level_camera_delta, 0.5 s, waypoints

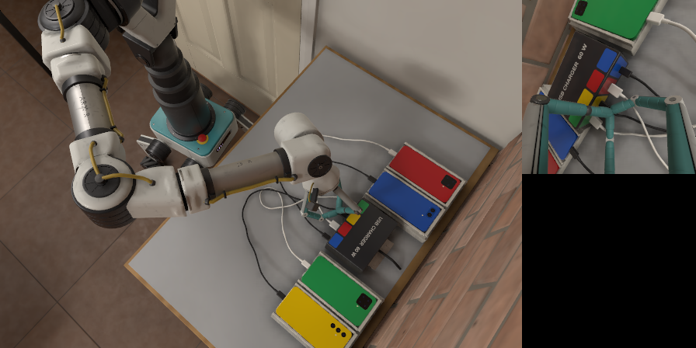R 138 950 253, 38 87 -33, -66 50 55, 0, tips 0 0 163, 7 5 167, -6 5 167. Camera 955, -6 93 36, 100 6 0

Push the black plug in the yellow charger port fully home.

R500500500500500500501t500489503i503501498m496501498
